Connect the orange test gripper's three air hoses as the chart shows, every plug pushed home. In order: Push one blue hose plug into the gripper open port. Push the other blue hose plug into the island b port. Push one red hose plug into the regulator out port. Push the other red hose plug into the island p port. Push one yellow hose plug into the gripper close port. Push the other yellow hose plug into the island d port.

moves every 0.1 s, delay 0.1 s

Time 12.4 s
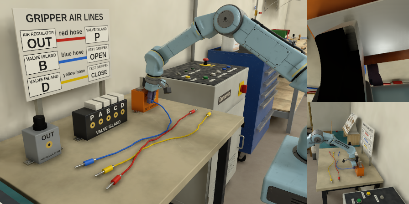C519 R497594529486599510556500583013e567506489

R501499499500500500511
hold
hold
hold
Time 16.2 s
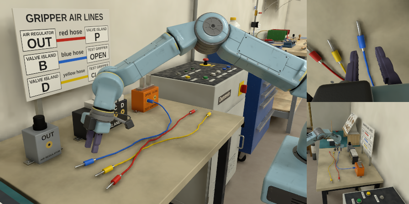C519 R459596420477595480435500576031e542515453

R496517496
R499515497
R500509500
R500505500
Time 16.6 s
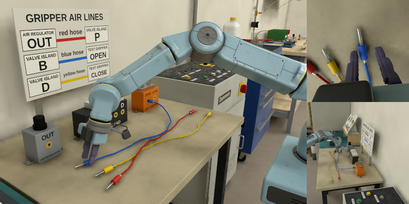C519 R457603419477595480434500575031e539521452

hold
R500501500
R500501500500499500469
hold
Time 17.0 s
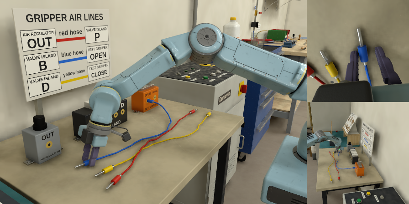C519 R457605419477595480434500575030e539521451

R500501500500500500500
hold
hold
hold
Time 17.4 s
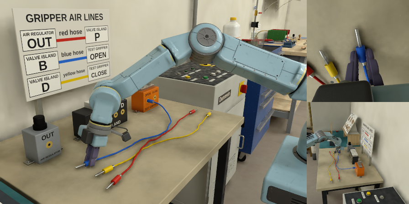C519 R457605419477595480434500575014e539521452

hold
hold
R500495500500506500500
R500488500500511500500
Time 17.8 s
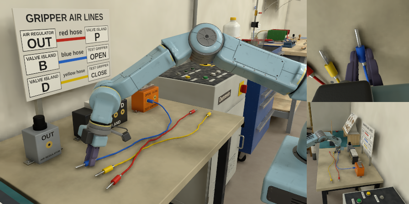C519 R457605419476595480435500576013e539521452

R501482501500515500500
R501479504500517500500
R502477507500518500500
R504476510500519500500
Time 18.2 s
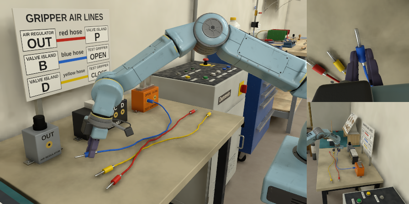C519 R458595421472595487457500590013e543512447

R505478514500519500500
R506481517500518499500
R506485520500518499500
R506487521501518500500
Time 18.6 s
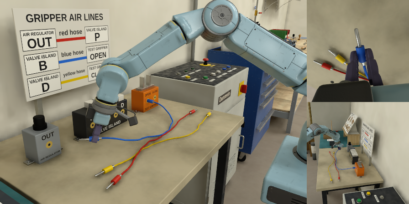C519 R460587428469595495484500599013e547503445

R506490523501518500500
R506492524500519500500
R506494526500519500500
R505496526500518499500
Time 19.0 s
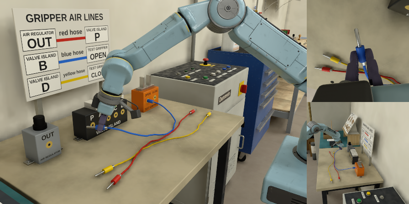C519 R463583438469595504513500599013e550498444

R504499526500518499500
R503501526500518500500
R501502524500518500500
R499503521501518500500
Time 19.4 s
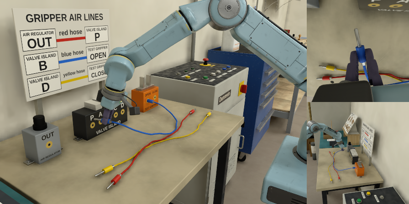C519 R464583448471595511536500593013e551498444

R498504517501516500500e495507499
R498504511500513500500e495506500
R499502507500508500500
hold
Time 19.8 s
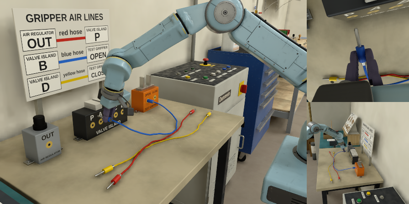C519 R463585455474595517556500583013e549500443

hold
hold
R505504508
R510509517
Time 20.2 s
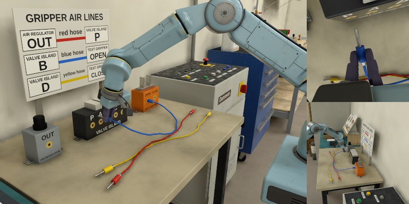C519 R463585455474595518556500583013e549500442

R514512524
R515513526
R513513524
R510513522
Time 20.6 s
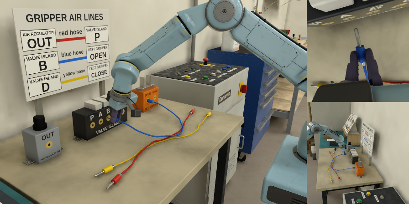C519 R469590465474595518556500583013e550499448

R504510516
R499506511
R496503506
R495501505
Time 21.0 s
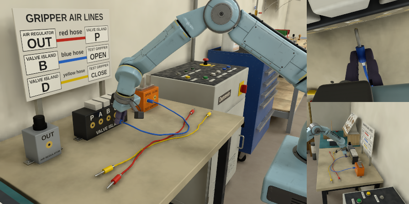C519 R470594471475595518556499583013e550501452

R493500505
R491500506
R491500506
R492500505
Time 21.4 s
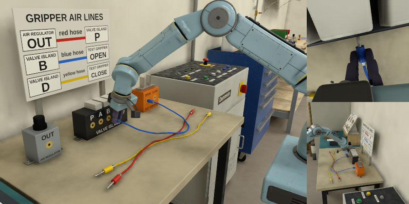C519 R467594474475595518556499583013e549504454

R493500505
R492500506
R493500505
R492500506
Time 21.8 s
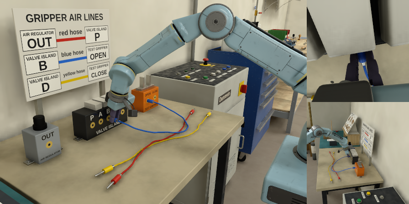C519 R464594475475595517557499582013e547507455

R491500507
R490500507
R491500506
R492500506
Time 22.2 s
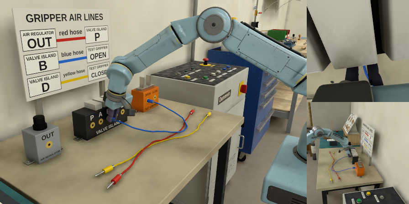C519 R462594476476595517557499582013e546509456

hold
hold
R497500503
R500500501
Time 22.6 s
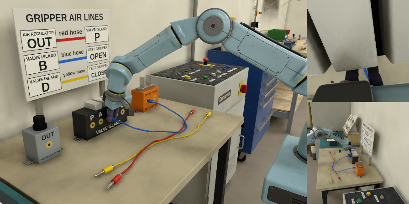C519 R462594476476595517556499583013e546509456

R501500500
hold
hold
R501500500500500500511
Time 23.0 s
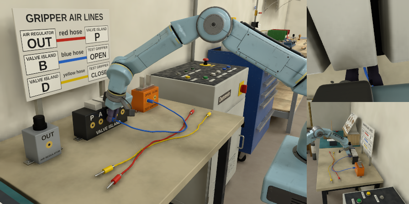C519 R462594477474595518556500583013e547508456

hold
hold
hold
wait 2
R502494497500495500500
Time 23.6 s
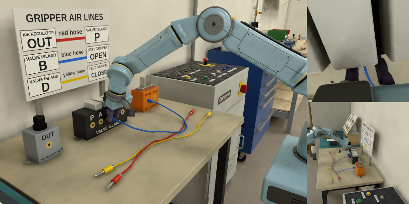C519 R462594476474595518556500583025e547508456

R505487493500489500500
R507483486500485500500
R508484479500483500506
R509486474500481500500
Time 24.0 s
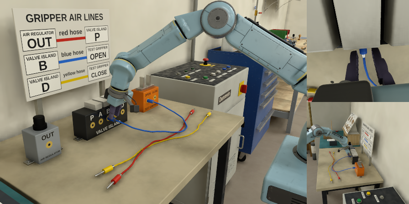C519 R464589474472595514544500590025e550503457

R510486471500481500500
R509489469500482500500
R509492467500482500500
R509495468500481500500
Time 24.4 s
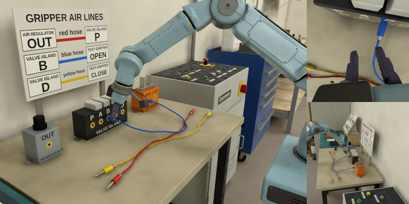C519 R469584461469595506518499598031e555496457

R508496468499481500500
R508497468499482500500
R508498467500482500500
R508499467500482500500
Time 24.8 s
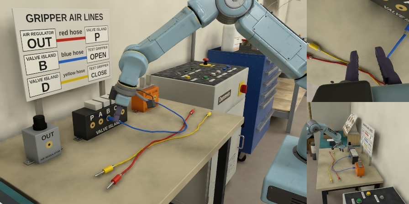C519 R472582447469595497489500599031e558493456

R508500467500481500500
R508501468500482500500
R507502468500482500500
R507504467500481499500
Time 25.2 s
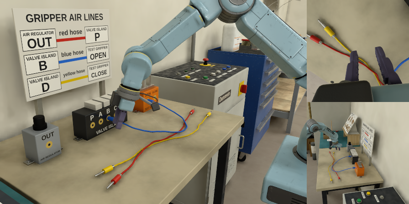C519 R476582433471595489463499593031e559492456

R507505468499481499500
R507505468499482500500e495508502
R507507469500482500500e493509501
R506509469500482500500
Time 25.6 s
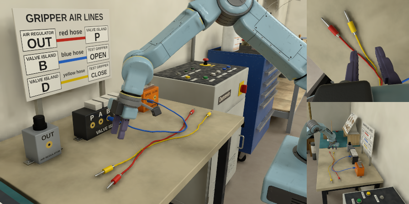C519 R479584419476595481438500579031e557494455

R506510470500482500500
R506513474500482500500
R505514478499482500500
R503514486499484500500
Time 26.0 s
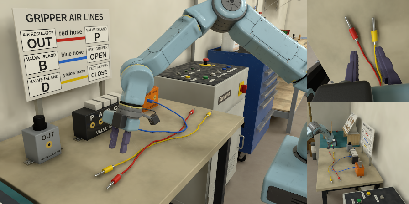C519 R482588407482595476419500559031e552499454

R501512493500487500500
R500507498500493500500
hold
hold
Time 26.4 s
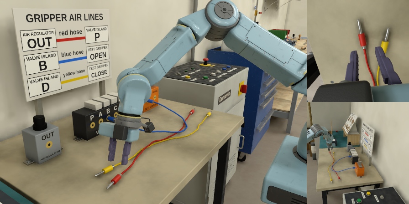C519 R483593403487595472409500542031e549504455

R499506497500500500500
R497513495500499500500
R496518494
R497519495500499501500
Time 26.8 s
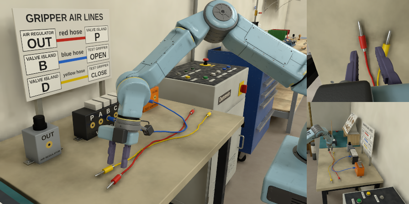C519 R482596401487595472409500542031e547506455

R498517496
R499514498
R500509500
R500506500
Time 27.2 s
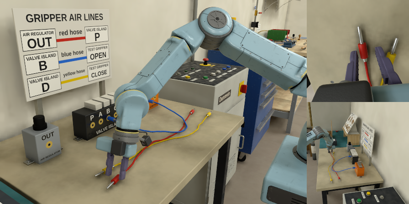C519 R481603400487595472409499541031e544511453

hold
hold
R500500500500500500470
hold
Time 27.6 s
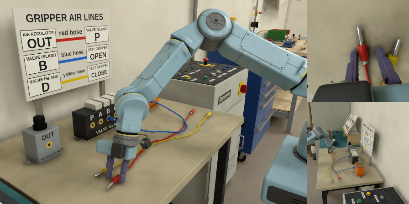C519 R481605400487595472409499541031e544511453

hold
hold
hold
hold
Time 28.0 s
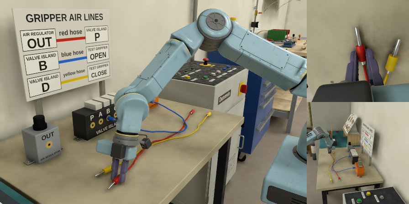C519 R481605400487595472409499541014e544511453

hold
hold
R500495500500505498500
R500489500499511497500
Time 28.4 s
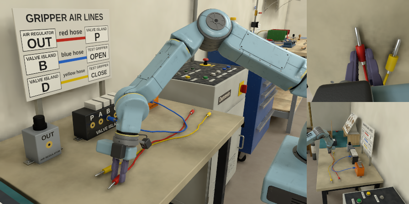C519 R482605400487595472409500542013e544511453

R498484500498515496500
R496482501497517495500
R493480503496518495500
R492480505496519496500
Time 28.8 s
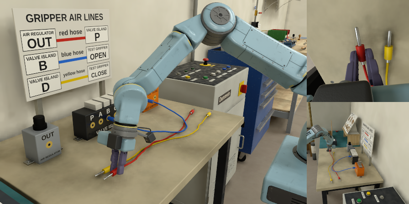C519 R480598400486595472421507561013e546507451

R489481507496519496500
R487483508496518496500
R485484509496518497500
R485485510495519497500
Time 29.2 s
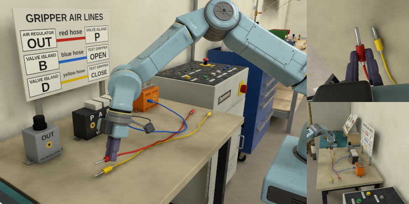C519 R475590403484594470442516580013e548504451

R484487511495519497500
R483489512495518498500
R482490511495518498500
R482491512495519498500
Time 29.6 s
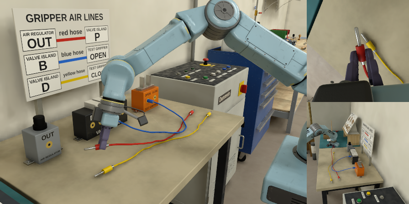C519 R467583408478592468471525592013e548504451

R481493512495519499500
R481493512494518500500
R481494513494518500500
R480495514494519500500
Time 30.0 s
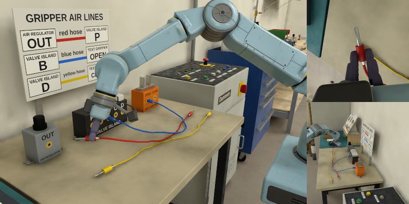C519 R460581413471590468494532595013e547505450

R480496513495519500500
R480497513495518501500
R480498513495518502500
R481499514494519502500
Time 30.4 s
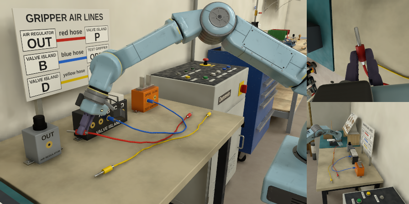C519 R451579418462587470520540590013e546507450

R482499513494519502500e496506499
R484500511495518502500e497505497
R487501508496516502500
R491502505497513502500
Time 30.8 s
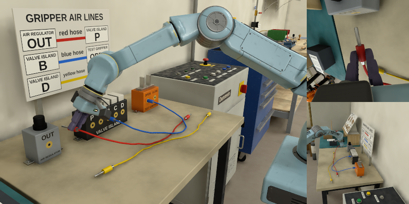C519 R444579423452584475542547577013e544509449

R495501504498508502500
hold
hold
hold
R498507495
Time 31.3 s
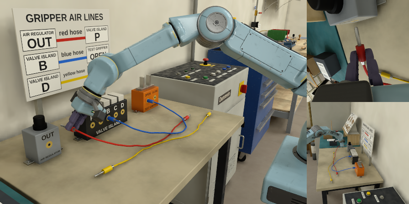C519 R442579425448582478548550572013e544509447

R495515490501501500500
R491521486
R490521487501501501500
R490520490
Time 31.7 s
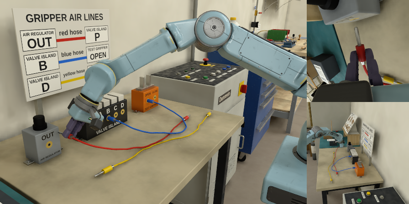C519 R440585421448582479549550572013e541513443

R491517492500501501500
R494512496
R495506499
R495502501
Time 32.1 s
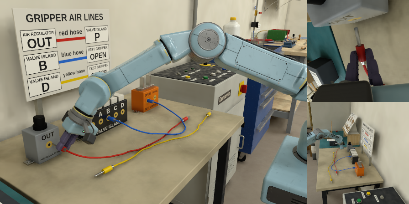C519 R436592418446582479549550572013e538520440

R494501503
R493501505
R491500507
R491500506
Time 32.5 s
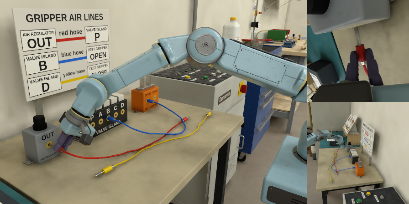C519 R433593419446582479549550572013e536523440

R492500506
R494500505
R492500506
R493500506
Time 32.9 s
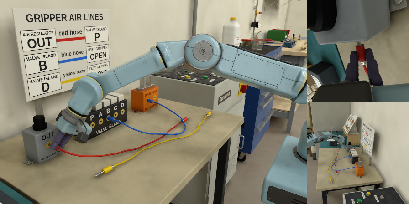C519 R430593421447582479549550571013e535527440

R493500505
R492500506
R490500508
R488500509
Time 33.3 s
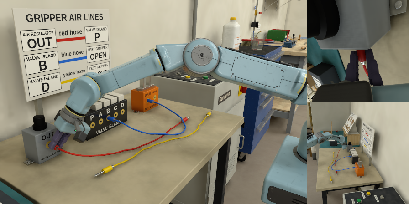C519 R429593421448583479550550571013e534530440

R487500510
hold
R495500505501501502500
hold
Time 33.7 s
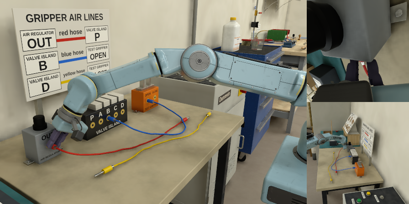C519 R427593423448582478549550571013e533534439

hold
R498500503
R501500501
R501500500
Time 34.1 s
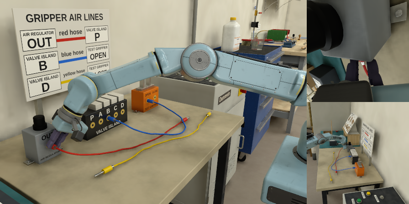C519 R427593423447582479549550571013e533533439

hold
hold
R501499501500501500511
hold
hold
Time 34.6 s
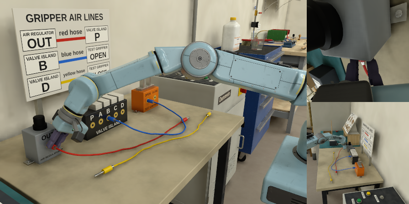C519 R427593423446582479549550572014e534532440

hold
hold
hold
R507492500502505499500
R514483502503510497500
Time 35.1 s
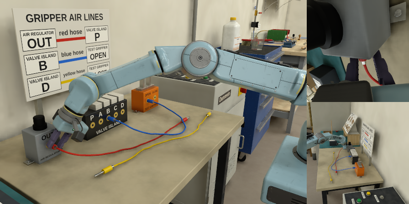C519 R427593423446582480549550571025e534531440

R525479510503514497500
R532482518504516496506
R539485524504517495500
R542488527503517495500
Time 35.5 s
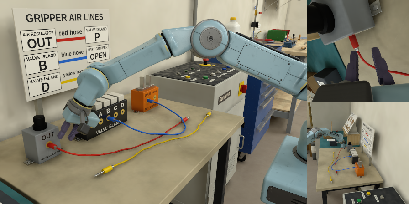C519 R437586427447585494564544563025e540514435

R543493530503517495500
R543495531503517495500
R543496532503517494500
R543497533503517494500e517478494
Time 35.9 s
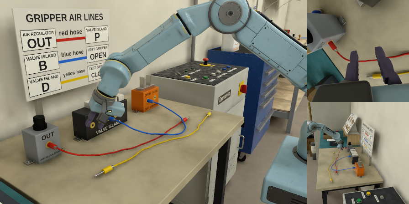C519 R458581442455588512582536543031e552495430

R543499533502517494500
R543500532502517494500
R542501533501517494500
R542502533501517493500
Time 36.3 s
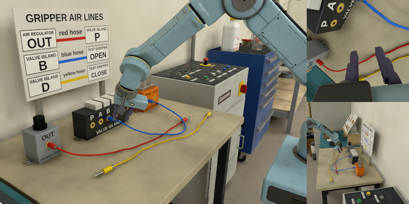C519 R476581456467591525593528522031e558487429

R542503534501518493500
R542504533500517494500
R543504534500517494500
R542505535499517494500
